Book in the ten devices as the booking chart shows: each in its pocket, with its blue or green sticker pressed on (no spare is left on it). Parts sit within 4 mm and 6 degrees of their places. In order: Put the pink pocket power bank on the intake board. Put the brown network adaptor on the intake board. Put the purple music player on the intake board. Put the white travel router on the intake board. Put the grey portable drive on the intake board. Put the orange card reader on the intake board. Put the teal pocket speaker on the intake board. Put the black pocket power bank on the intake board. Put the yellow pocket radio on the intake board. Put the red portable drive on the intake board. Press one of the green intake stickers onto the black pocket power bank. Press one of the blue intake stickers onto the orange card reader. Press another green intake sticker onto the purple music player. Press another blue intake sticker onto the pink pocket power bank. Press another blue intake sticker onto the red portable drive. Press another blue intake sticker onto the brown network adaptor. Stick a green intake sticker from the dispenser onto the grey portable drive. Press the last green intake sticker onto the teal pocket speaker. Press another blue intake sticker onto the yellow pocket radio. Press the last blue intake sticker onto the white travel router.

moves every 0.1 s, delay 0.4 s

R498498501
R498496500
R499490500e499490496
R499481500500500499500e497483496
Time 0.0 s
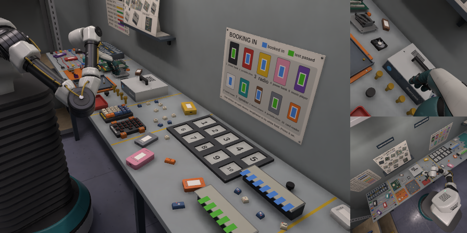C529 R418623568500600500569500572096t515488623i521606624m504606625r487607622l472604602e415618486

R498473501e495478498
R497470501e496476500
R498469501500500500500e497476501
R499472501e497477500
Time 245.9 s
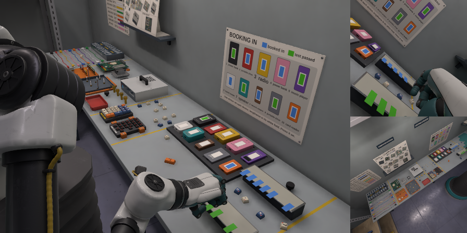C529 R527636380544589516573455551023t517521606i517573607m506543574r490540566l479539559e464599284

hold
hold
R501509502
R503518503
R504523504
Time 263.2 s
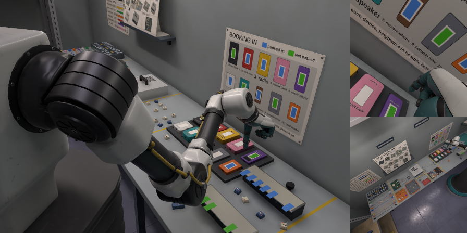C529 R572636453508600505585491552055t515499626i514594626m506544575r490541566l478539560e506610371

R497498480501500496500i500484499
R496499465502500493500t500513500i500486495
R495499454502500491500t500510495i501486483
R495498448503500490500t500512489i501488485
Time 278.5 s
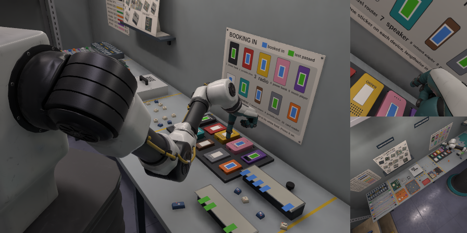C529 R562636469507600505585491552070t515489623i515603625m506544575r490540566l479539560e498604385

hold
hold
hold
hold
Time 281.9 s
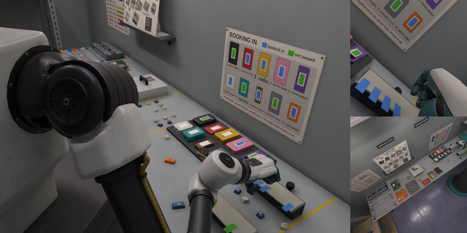C529 R567641405544589516574455550024t516520606i517574607m506544575r490540566l478539559e505612307

R509505506
R507500505
R503496503
R500492501
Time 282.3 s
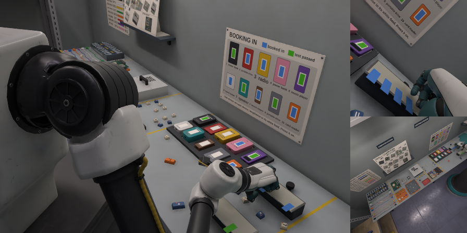C529 R568648406544589516574455551024t516520606i517574607m506544575r490540566l478539559e502614310

R499488501
R499485501
R501480502t500501500
R504471503
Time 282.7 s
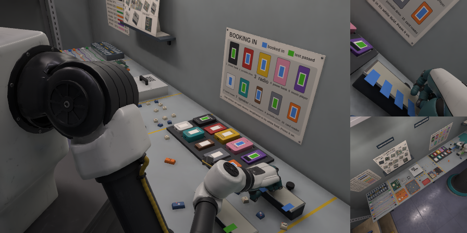C529 R571649407543589516574455551024t516520606i517574607m506544575r490540566l478539559e504615312

R507462505
R507459505
R505462505
R502475503
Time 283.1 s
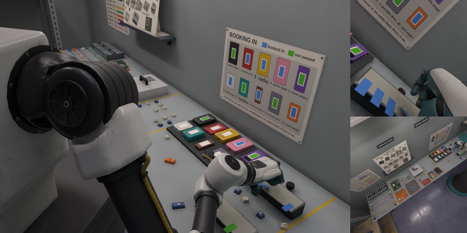C529 R571643408543589516574455550024t516520606i517574607m506544575r490540566l478539559e506613311

hold
R499497500
hold
hold
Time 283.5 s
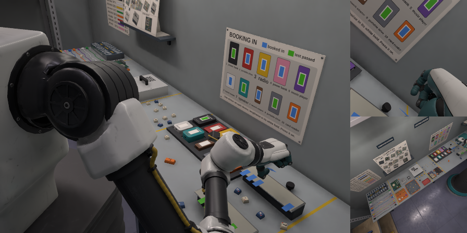C529 R574628409543589516574455551023t516520606i517574607m506544575r490540566l478539559e515608311

hold
Rt500500501i499501502
R499499501t501495509i499507511
Rt502486516i498519517
Rt499476516i499531512
Rt499475508i500523505
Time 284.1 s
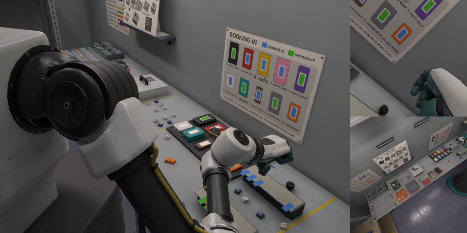C529 R574627409544589516574455551023t516520606i517574607m506544575r490540566l478539559e517607311

Rt499482501
Rt499492499
hold
Rt499498499
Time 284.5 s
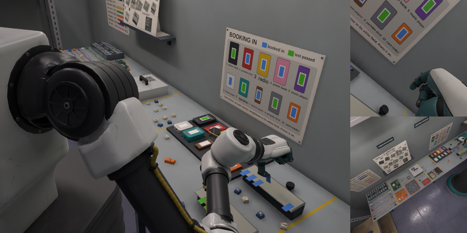C529 R574627409544589516574455551056t517502624i514601624m506544575r490540566l478539559e517607312

hold
hold
hold
R509501507503503498500t499506502i500494502
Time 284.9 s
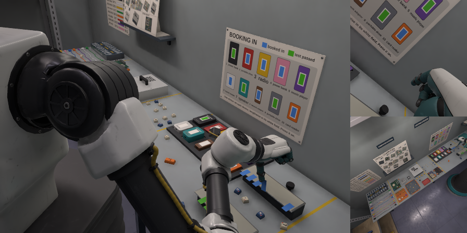C529 R574627409544589516574455551071t516489623i515606623m506544575r490540566l478539559e517607312

R520502514507507497500t499519502i500482502
R528504519511510495500t500517501
R531504521512511494500t500512500i500488500
R532505522513511494500t500510500i500490500
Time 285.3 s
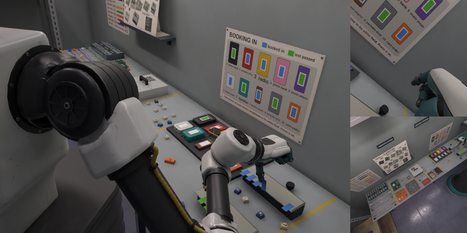C529 R574627409544588516574455550072t515488623i515606624m506544575r490540566l478539559e517607312

R532504522512511495500t500514500i500489500
R528504519511510495500t500513500i500489500
R523503516509508496500t500510500i500488500
R513501510506505497500t500509500i500487500
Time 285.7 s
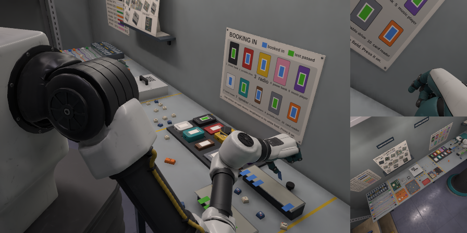C529 R586629417552583522576444533044t515506624i515587626m506544575r490540566l478539559e514612322

Rt500509500i500494500
Rt500503500i500494500
Rt500504500
Rt500502499i500495499m500500499
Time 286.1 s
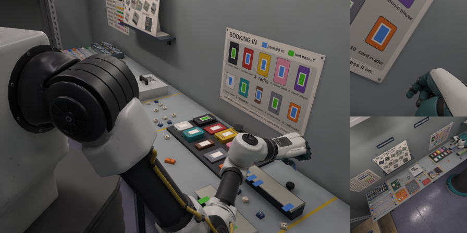C529 R597631425559576526576436515023t515520625i515573626m506544575r490540566l478539559e513614336

Rt501505499i501494498m500500497r500501498l501500498
Rt500502500i500499500m501500500r500500501l501500500
Rm500500501r500500501
hold
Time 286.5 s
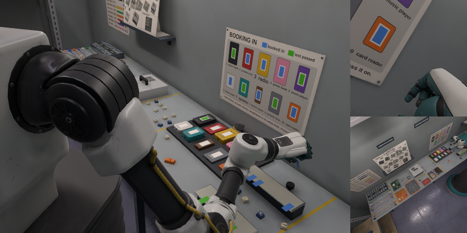C529 R597631425560576526575436513013t515527625i515565626m506544575r490540566l478539559e513614338

hold
hold
B502501504
B507506516
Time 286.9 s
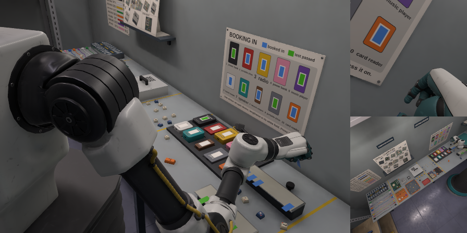C529 R597631425560576526575436513009t515529624i515564626m506543574r490540566l479539559e514614338

R498498501 B514513533
B520519548
B525523559
B528525565
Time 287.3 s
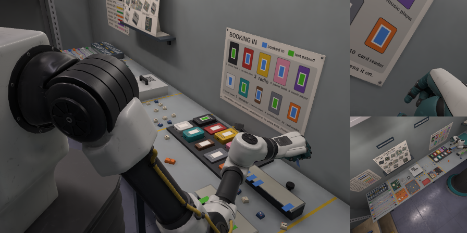C529 R597631427560576527575436514009t515529624i515564626m506543574r490540566l479539559e514614338

R500499500 B528525565
B525524561
B521520552
B515514538
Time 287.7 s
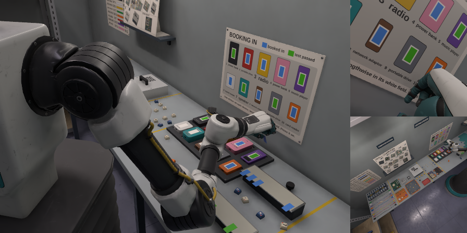C529 R576630463555576536572436525009t515529624i515564626m506543574r490540566l479539559e509614360

B508507520
hold
hold
hold
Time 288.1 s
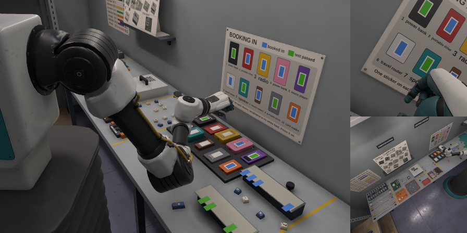C529 R548630500548576544567436537009t515529624i515564626m506543574r490540566l479539559e499614387

hold
hold
hold
hold
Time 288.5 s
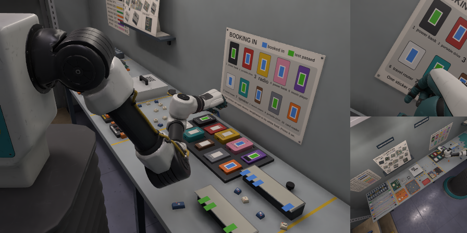C529 R546631503547576546566436539009t515529624i515564626m506543574r490540566l479539559e497614391

hold
hold
hold
hold
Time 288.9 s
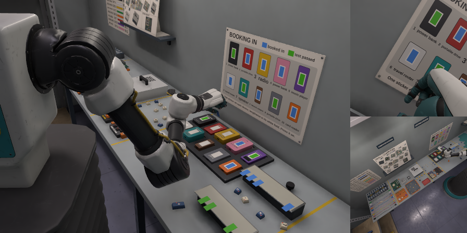C529 R545630503547576546566436539009t515529624i515564626m506543574r490540566l479539559e497614392

R506508503
R514517505500501500500
R519522506
R517520506
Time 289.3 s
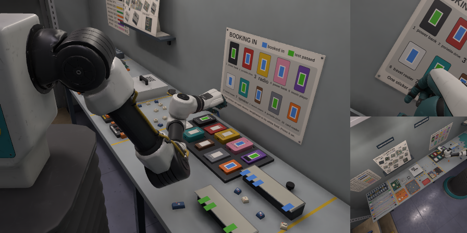C529 R545630503547576546566436539009t515529624i515564626m506543574r490540566l479539559e497614392

R508514503
R499506498
R491502494
R487502492
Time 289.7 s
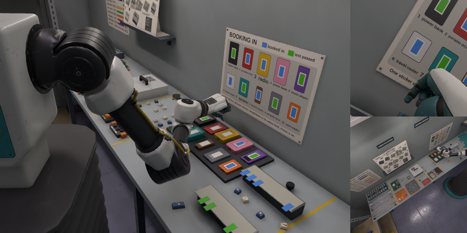C529 R551637505547576545566436538009t515529624i515564626m506543574r490540566l479539559e497613395

R486502492499500502500
R488502493497501505500
R492501495494500511500
R494502496491500516500
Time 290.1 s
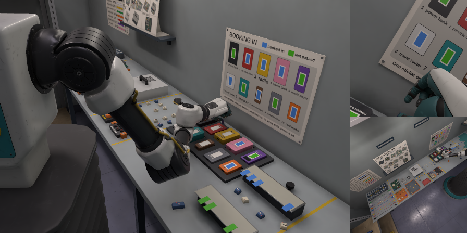C529 R550641505547576545566436538009t515529624i515564626m506543574r490540566l479539559e497613395

R496503498490500518500
R497503499490500518500
R499503500489500519500
R499503500489500519500
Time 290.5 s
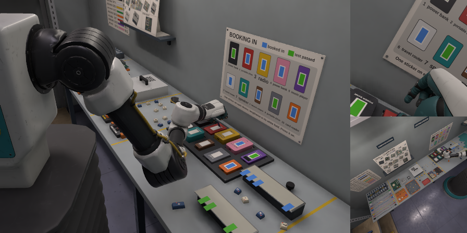C529 R546643502539582541573445541009t515529624i515564626m506543574r490540566l479539559e495615393

R499503500489500519500
R499503500489500519500
R500502500489500519500
R500502500490500518500
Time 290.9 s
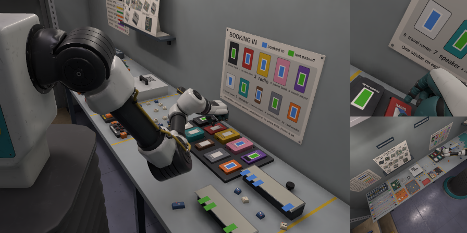C529 R545645501517595528583472547009t515529624i515564626m506543574r490540566l479539559e498612396

R500501500494500512500
hold
hold
hold
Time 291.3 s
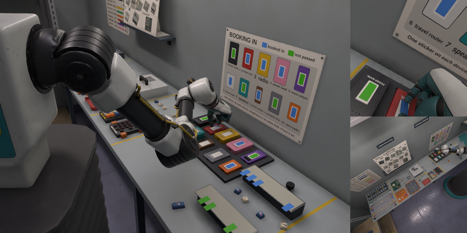C529 R544647501491599513587501550009t515529624i515564626m506543574r490540566l479539559e503607403

hold
hold
R499498499
hold
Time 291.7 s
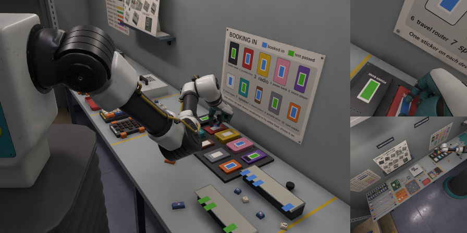C529 R544648501484598509586510550009t515529624i515564626m506543574r490540566l479539559e505605407

hold
hold
hold
hold
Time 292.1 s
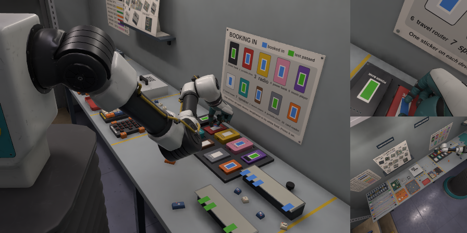C529 R544648501484598509586509549009t515529624i515564626m506543574r490540566l479539559e505605407

hold
R499501499
R498504498499500501500
R499505499497500505500
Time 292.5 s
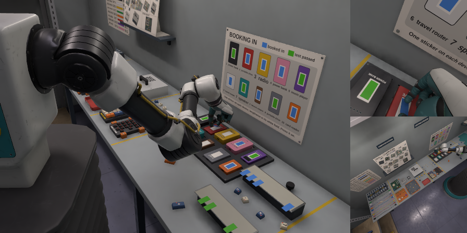C529 R544648501484598509586509549009t515529624i515564626m506543574r490540566l479539559e505605407

R500503500495500509500
R501503500493500512500
R500505500493500512500
R498506499495500509500i499502500
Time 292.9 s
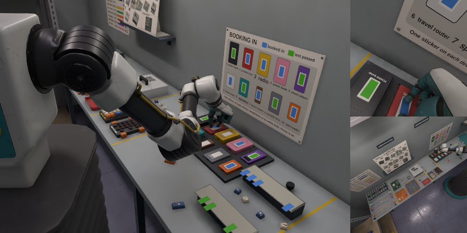C529 R544649501483598508586510549010t515529625i515564626m506543574r490540566l479539559e504605407

hold
R495500497
R494493495i499505501
R492493493
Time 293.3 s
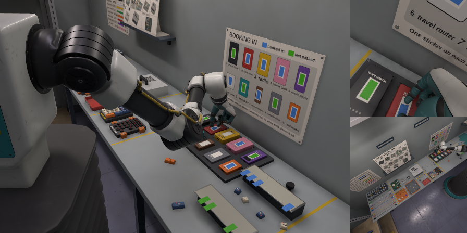C529 R545649501470595501584526548008t515529625i516562625m506543574r490540566l479539559e506601413

R491495493
R492503495i500499500
R496509497
R498508499
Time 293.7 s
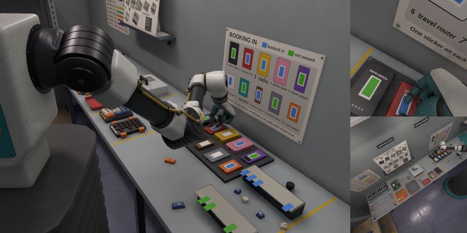C529 R543648500468595499583529547010t515529625i515564625m506544574r490540566l479539559e506600413

R498505498
R497499498
R497491498499500500500i499503501
R498484500500499493500i499503501
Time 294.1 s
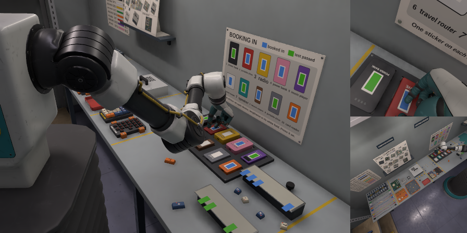C529 R542649499468595500583528548009t515529625i515562625m506544574r490540566l479539559e507601411

R499479501502498485500
R497478502502498481500i500500499
R498478501503498480500i500499500
R499479502503498480500
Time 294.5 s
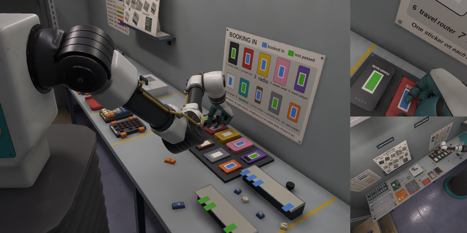C529 R541648499469595500584528547010t515529625i515564626m506544574r490540566l479539559e507601410

R500482501502498481500
R499488501501499488500
hold
hold
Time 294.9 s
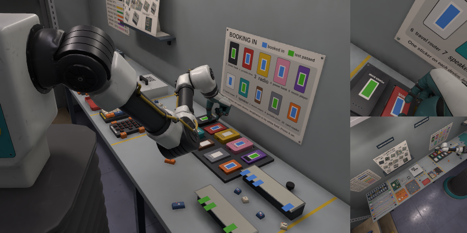C529 R542640500494600503586504550010t515529625i515564625m506544574r490540566l479539559e504605409

hold
Rt500499500i500502500
Rt500490502i500511502
Rt500478502i499526501
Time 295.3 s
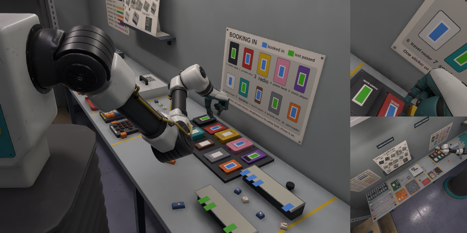C529 R543636500508600504585491552009t515529625i515564626m506544574r490540566l479539559e500607408

Rt500466499i499527500
Rt500471498i500524498
Ri501518497
Rt501492498i501512497
Rt500495499
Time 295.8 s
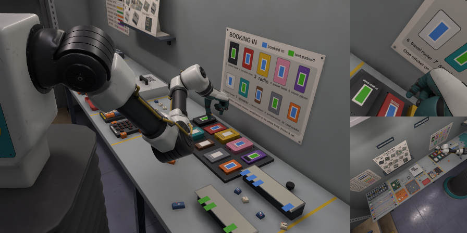C529 R543636500507600504585491551033t515515627i515582628m506544574r490540566l479539559e500607408

hold
hold
hold
hold
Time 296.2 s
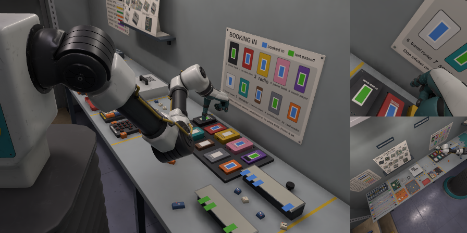C529 R543636500507600504585492551068t515491624i515604624m506544574r490540566l479539559e500607408

R492498494503492495500t500515501i500489501
R484499488506485490500t500516500
R478499482508480487500t500514498i500487500
R477498481508479487500t500509492i500487489
R477499481508478487500t501512485i500486484
R478500482508479487500t501510486i501489485
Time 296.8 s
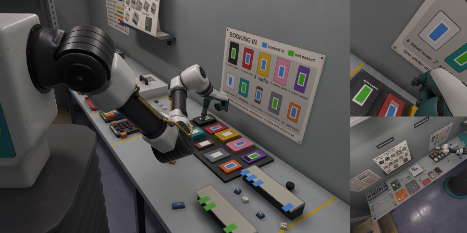C529 R542636500509599506583489554067t515491624i515603625m506544574r490540566l479539559e500608406

R479500483508480488500t501509492i501495495
R481500486507482490500t500505496i501496497m500500498r500500498l500500499
R488500491504489494500t500502498m501500500r501500500l500499500
Rt500501498m500500501r500500501
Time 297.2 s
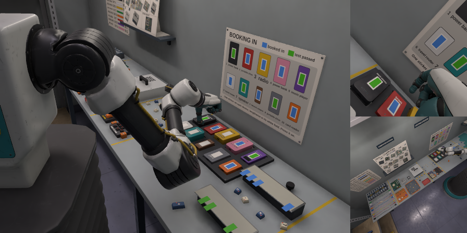C529 R534636493523595521562469572037t515510617i515582616m506544574r490540566l479539559e503611386

R498499501500499499500i500498499m500500501r500500501
R499499501t500502499i500497499m500500498r499500498l500501498
R499499501500500500500t500501500i500499500m500500499r500500499l500501500
Rm500500501r500500501 B500500497
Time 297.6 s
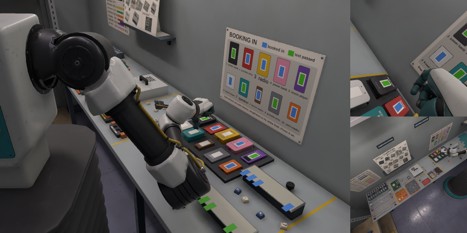C529 R528636488529589535538455581026t516519607i517575608m506544573r490540565l479539559e507609371

Rm500500501r500500501 B499501486
B498503472
R499498499 B496505457
B495506446
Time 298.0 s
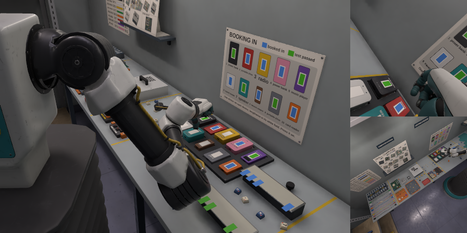C529 R528636488530588536537455581023t516520606i517573607m506544573r490540565l479539558e507609371

B495507437
B495508431
B494508427
B494507428
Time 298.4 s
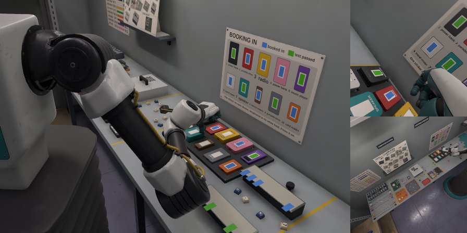C529 R535637478532589533544455578023t516520606i517573607m506544574r490540566l478539559e505609363

B495507432
B495507439
B496506449
B497504462
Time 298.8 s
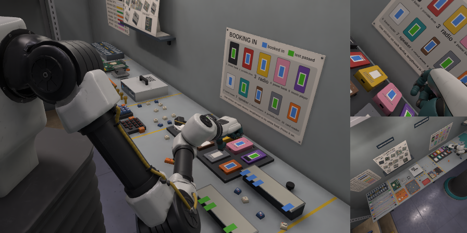C529 R551636449538589526559455567023t516520606i517573607m506544574r490540566l478539559e498609342

B498502475
hold
hold
hold
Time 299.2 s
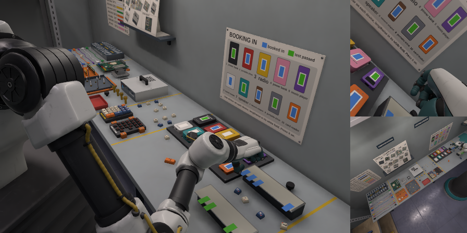C529 R560636420543589519570455555023t516520606i517573607m506544574r490540566l478539559e488609325

hold
hold
hold
hold
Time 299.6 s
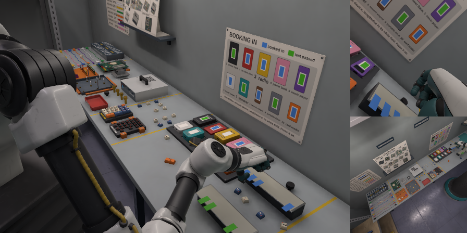C529 R562636413543589517573455552023t516520606i517573607m506544574r490540566l478539559e486609321

hold
R502508498
R504517496500501500500
R505522495500502500500
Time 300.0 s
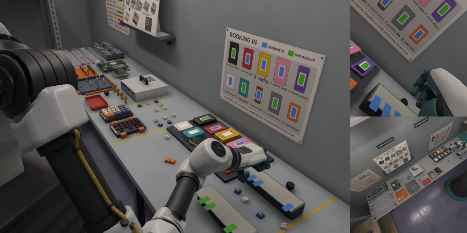C529 R561636413543589517573455552023t516520606i517573607m506544574r490540566l478539559e486609321

R504521496
R504518498
R503516501
R506510505
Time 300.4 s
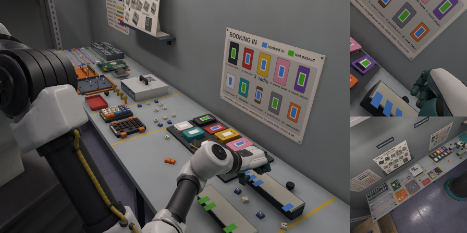C529 R562640412543589516573455552023t516520606i517573607m506544574r490540566l478539559e485610321

R509504507
R507499505
R503496502
R500492500
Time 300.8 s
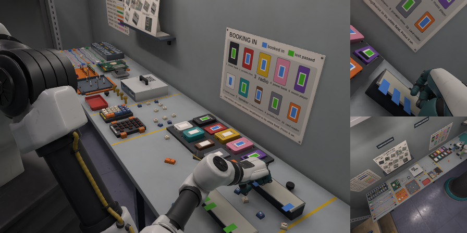C529 R564648411544589516573455551023t516520606i517573607m506544574r490540566l478539559e483612323

R499488500
R499485501
R501480502
R504471504
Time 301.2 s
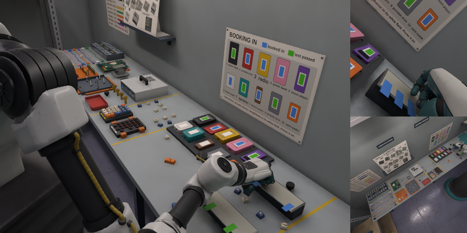C529 R567649413544589516573455551023t516520606i517573607m506544574r490540566l478539559e483612326

R507461505
R507458505
R505462504
R502475503
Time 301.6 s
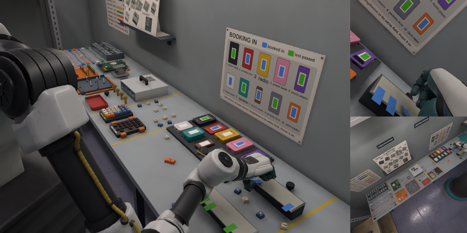C529 R567644413544589516573455551024t516520606i517573607m506544574r490540566l478539559e485611325

hold
hold
hold
Ri500500501
